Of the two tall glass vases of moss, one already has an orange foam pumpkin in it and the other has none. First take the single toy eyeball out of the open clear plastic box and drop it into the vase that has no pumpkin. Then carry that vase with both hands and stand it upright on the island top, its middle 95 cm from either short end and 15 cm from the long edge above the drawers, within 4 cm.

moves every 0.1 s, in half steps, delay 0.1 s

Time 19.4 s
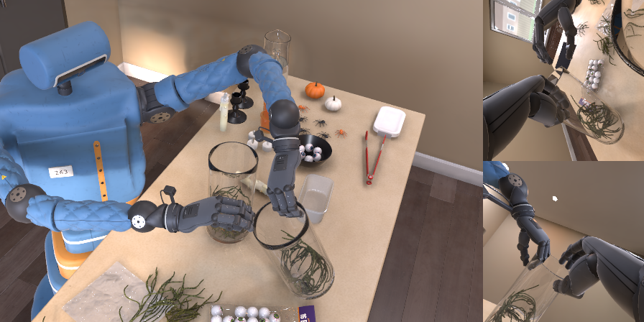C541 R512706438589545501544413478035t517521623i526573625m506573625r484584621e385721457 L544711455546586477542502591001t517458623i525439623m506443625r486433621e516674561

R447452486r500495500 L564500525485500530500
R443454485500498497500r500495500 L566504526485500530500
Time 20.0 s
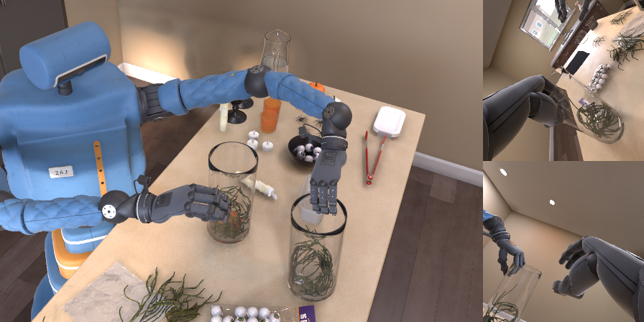C541 R499695434590544501543412478036t517521623i526573624m506573625r485575621e373718447 L564714461515593468537525589000t517458623i525439623m506443625r486433620e522688558

L524502512492500512500i501501500m500515492
L513500510493500507500e505520477
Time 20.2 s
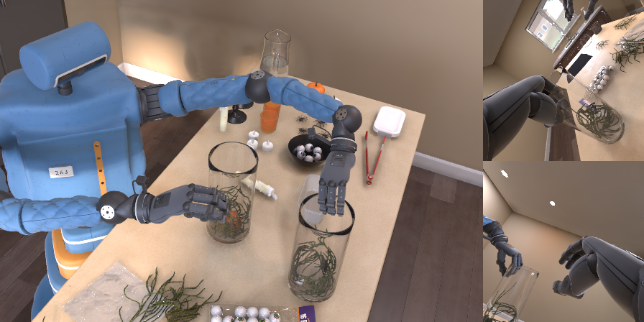C541 R499695433590543502543412479036t517521623i526573624m506573625r485574621e372717446 L568716462509593465536530589001t517458623i525439623m506443625r486433620e523690554

L503496506e505516486
hold
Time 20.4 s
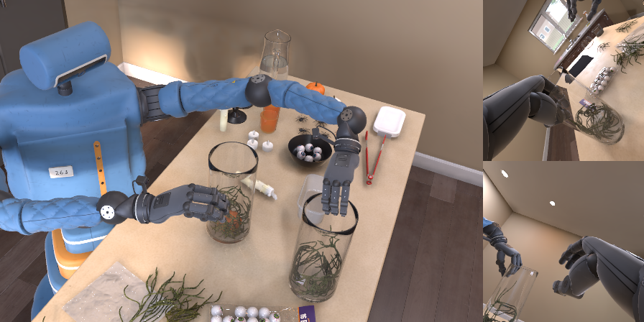C541 R499695433590543502543412479036t517521623i526573624m506573625r485574621e372717446 L569716463507593464535532588001t517458623i525438623m506443625r486433620e523692552

L497496503
hold
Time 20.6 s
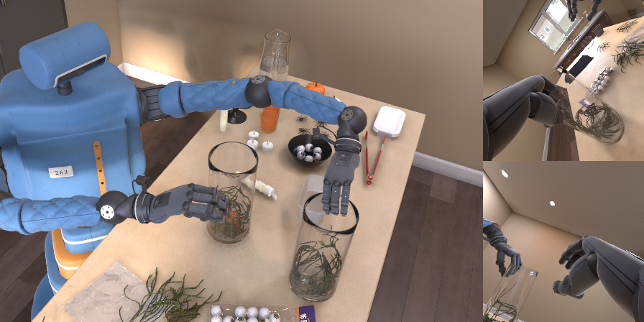C541 R499695433590543502543412479036t517521623i526573624m506573625r485574621e372717446 L569716463507593464535532588001t517458623i525438623m506443625r486433620e523693552

hold
hold
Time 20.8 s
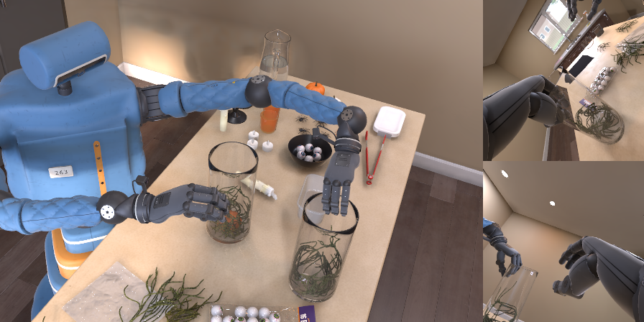C541 R499695433590543502543412479036t517521623i526573624m506573625r485574621e372717446 L569716463507593464535532588001t517458623i525438623m506443625r486433620e523693552

R496498504
hold
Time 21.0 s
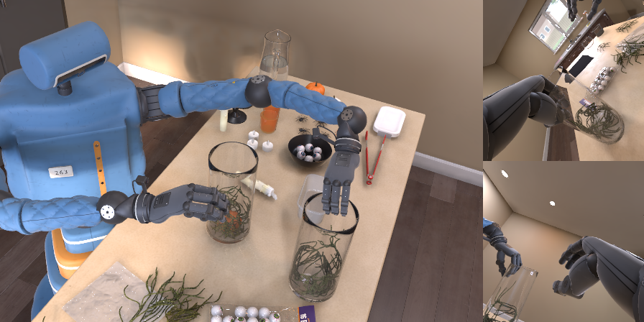C541 R499695433590543502543412479036t517521623i526573624m506573625r485574621e372717446 L569716463507593464535531588001t517458623i525438623m506443625r486433620e523693552

hold
R496496504
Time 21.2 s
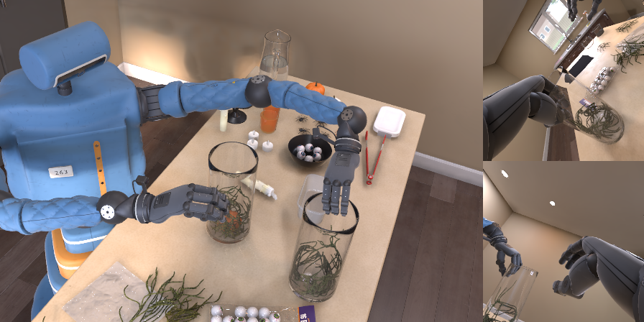C541 R499695434590543502543412479036t517521623i526573624m506573625r485574621e372717446 L569716463507593464535531588001t517458623i525438623m506443625r486433620e523693552

hold
hold
